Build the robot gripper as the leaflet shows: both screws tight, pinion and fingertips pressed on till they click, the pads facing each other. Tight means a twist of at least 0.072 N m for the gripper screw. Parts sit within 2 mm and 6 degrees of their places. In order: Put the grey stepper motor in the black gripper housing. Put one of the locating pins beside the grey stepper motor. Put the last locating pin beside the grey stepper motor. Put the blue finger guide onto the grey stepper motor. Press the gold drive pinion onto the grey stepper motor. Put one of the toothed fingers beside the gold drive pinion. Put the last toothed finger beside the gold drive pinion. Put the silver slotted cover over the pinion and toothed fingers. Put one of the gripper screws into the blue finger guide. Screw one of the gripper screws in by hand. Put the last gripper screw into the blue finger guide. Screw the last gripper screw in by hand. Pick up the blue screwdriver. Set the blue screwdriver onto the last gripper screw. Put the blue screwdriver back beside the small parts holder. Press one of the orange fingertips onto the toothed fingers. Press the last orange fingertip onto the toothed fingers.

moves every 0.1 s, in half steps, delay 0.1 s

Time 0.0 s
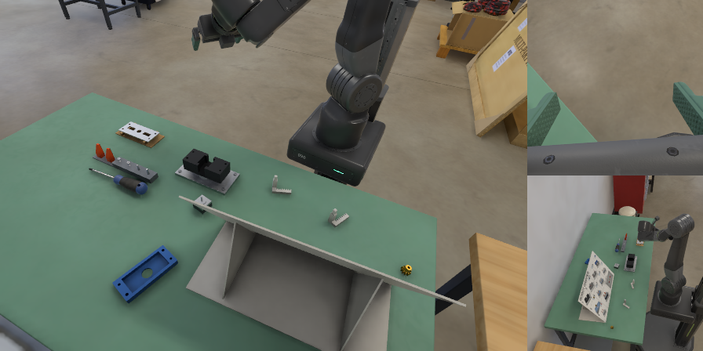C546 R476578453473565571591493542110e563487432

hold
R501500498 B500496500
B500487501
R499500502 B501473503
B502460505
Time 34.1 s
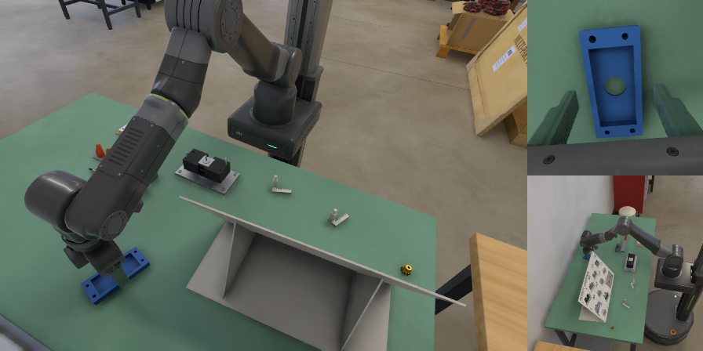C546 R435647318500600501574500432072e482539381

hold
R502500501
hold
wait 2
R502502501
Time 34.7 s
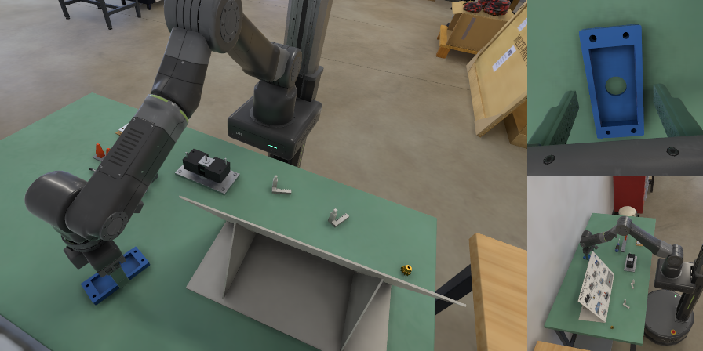C546 R435647318500600501573500432072e482539381

R502506501
R502514501
R502520501
R502520501
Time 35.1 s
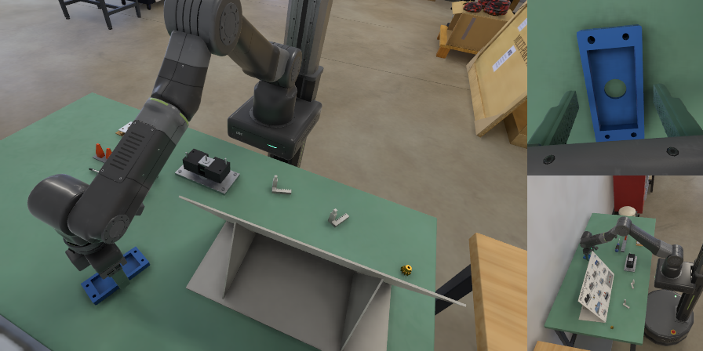C546 R435650318500600501573500432072e482540380

R502514501
R500508503
R500506503
hold
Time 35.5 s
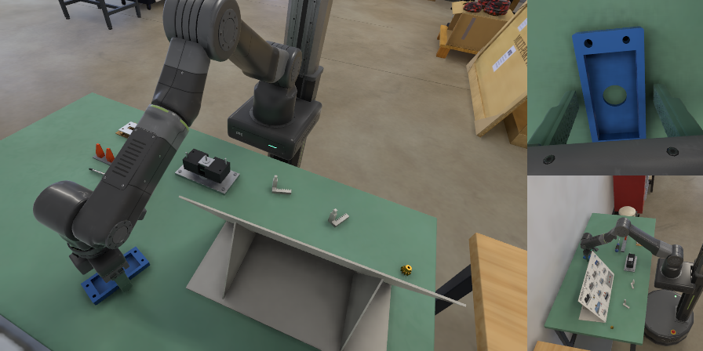C546 R435653318500600501573500432072e481542379

hold
R502498501498500499460
R502498501498500499460
R500498503500500500460
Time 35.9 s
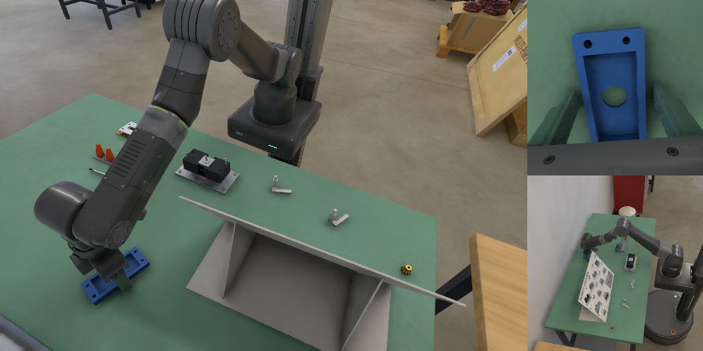C546 R435653318501600500573500432072e481542379

hold
R502498501500500500460
R502498501500500500490
R500498500500500500490
R500498500500500500490
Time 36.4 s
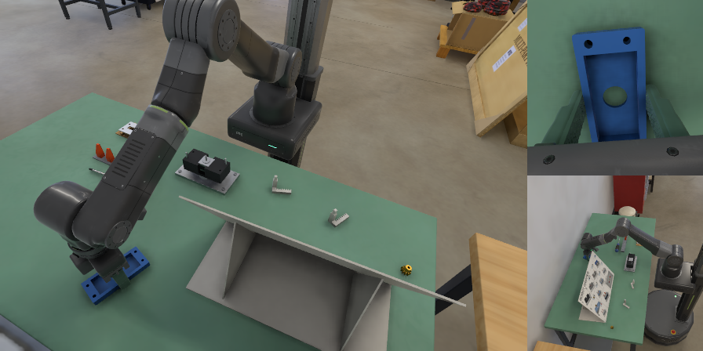C546 R435653318501600500573500432055e481542379

R500498503
hold
hold
hold
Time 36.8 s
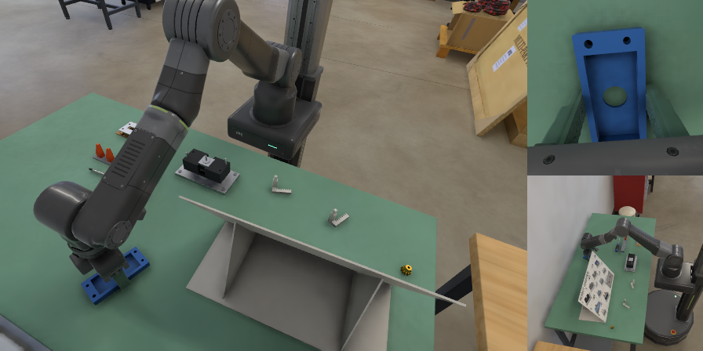C546 R435653318501600500573500432055e481542379

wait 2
R502488501
R502476504
R506456512499504502500
R511440525499510502500
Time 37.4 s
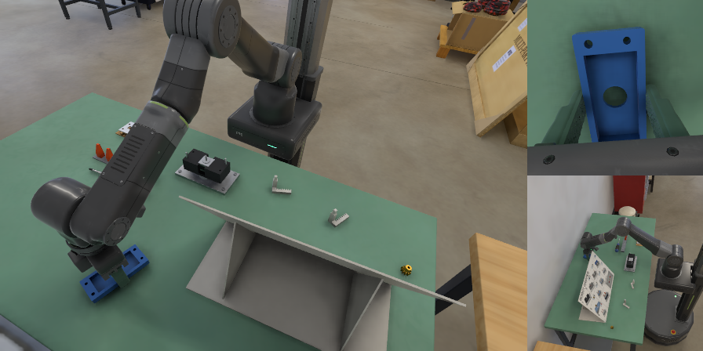C546 R435648319500600500573500431055e482538381

R523432549500522500500
R532436571501532498500
R540446584501538498500
R544456592500542500500
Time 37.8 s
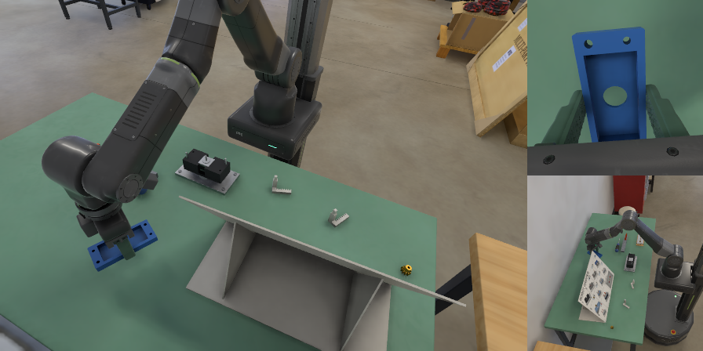C546 R442635333500600500556500417055e487522392

R548466597500544500500
R548472600501544498500
R547478602501544498500
R547482602503546500500
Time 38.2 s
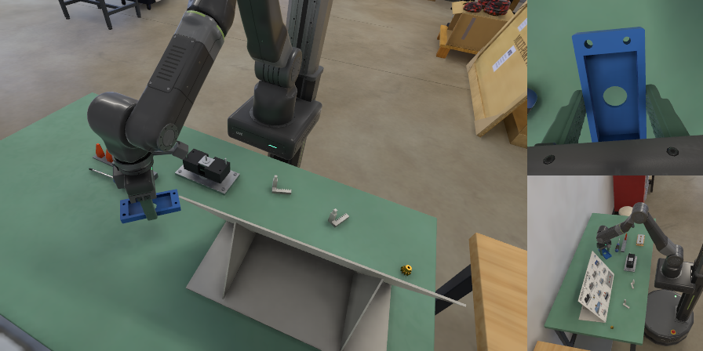C546 R452629354500600499526499403055e494507407

R547486602503546500500
R547490602500546500500
R547494602500546500500
R548498600500544500500
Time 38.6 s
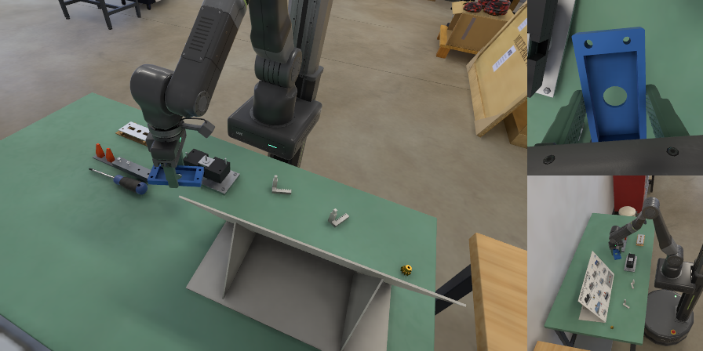C546 R462627376500600499491499400055e501498421

R544502592501540498500
R538504580501536498500
R530508564500530500500
R523510549500522500500
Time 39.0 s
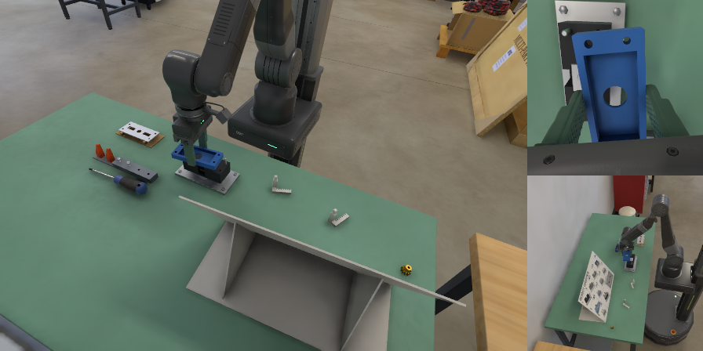C546 R470628393500600499464499407055e506493431

R516510532501514498500
R509510519
R502506507502502501500
hold
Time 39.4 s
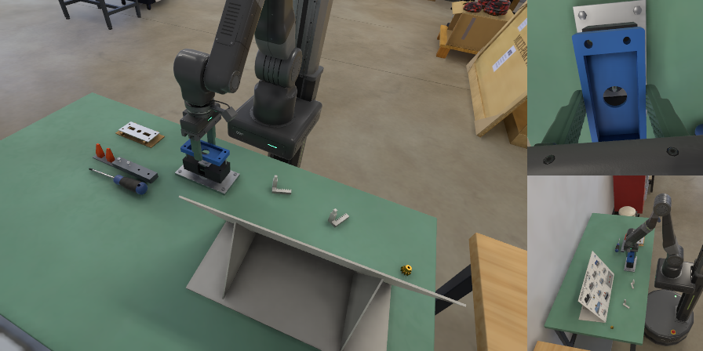C546 R472630397501600500458500409055e506493431

hold
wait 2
R500502503
R500506503
R500510503498502499500
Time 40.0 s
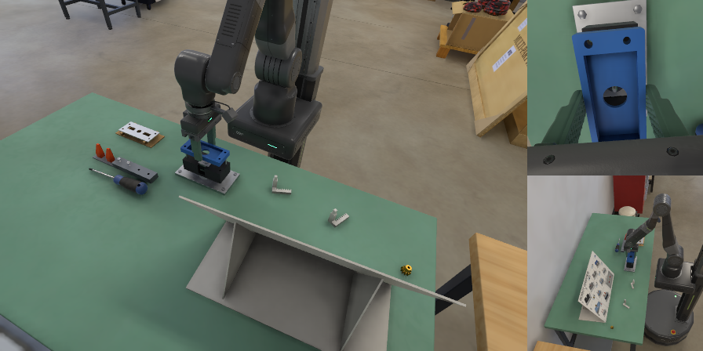C546 R472631397500600500458500409055e506493431

R502510501
R500510500
R500510500
R502512501
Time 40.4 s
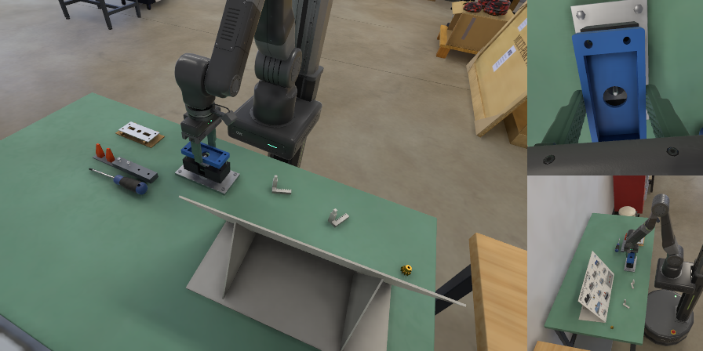C546 R472633397500600499457499410055e505494429

R502516501
R502518501
R503518502
R502498501501500498500
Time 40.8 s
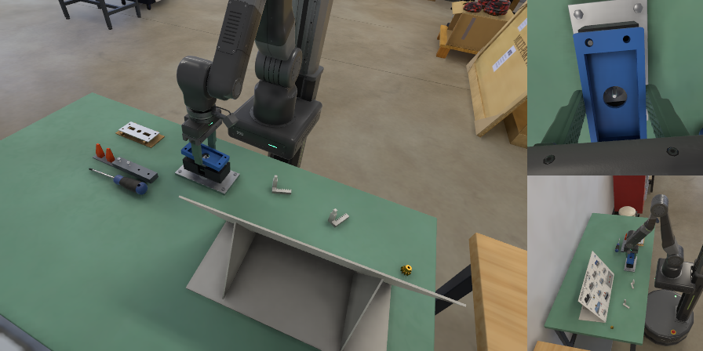C546 R472634397500600499457499410055e504495427

hold
R500490503499500502500
hold
hold
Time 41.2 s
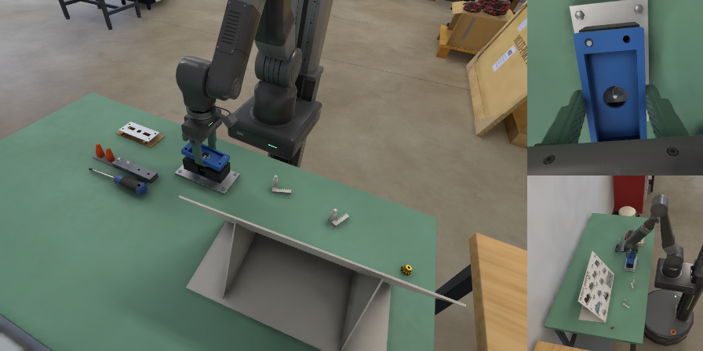C546 R472634397500600499457499410055e505494428

hold
hold
R502500501499498494500
R502504501495498486500
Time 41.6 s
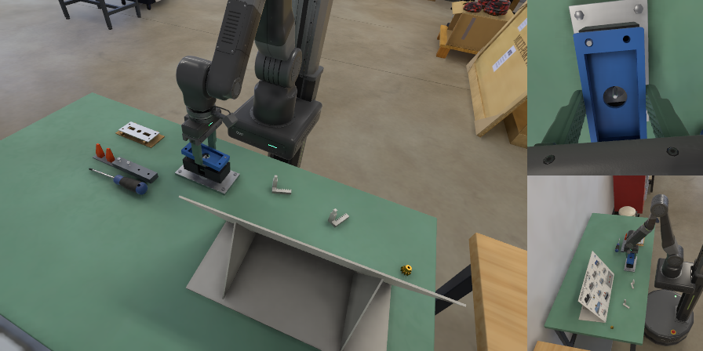C546 R472634397500600499457499410055e504494428

R500508500494500488500
R499508502498500493500
R500508503
R500508503
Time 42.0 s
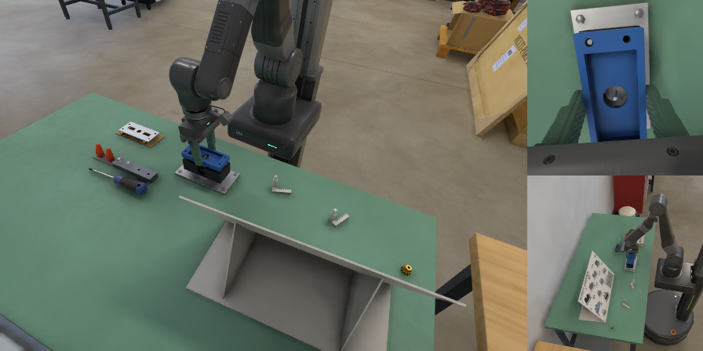C546 R472636397508600497458500409055e501495427

R502508501
R502508501
hold
R500502503
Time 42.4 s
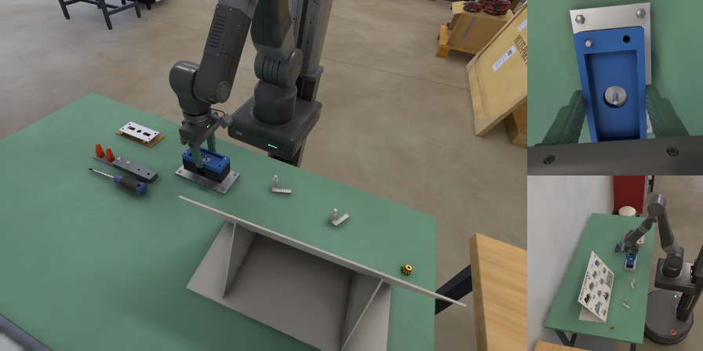C546 R472638397508600497458500409055e500496425

hold
hold
hold
R500500503500500500517
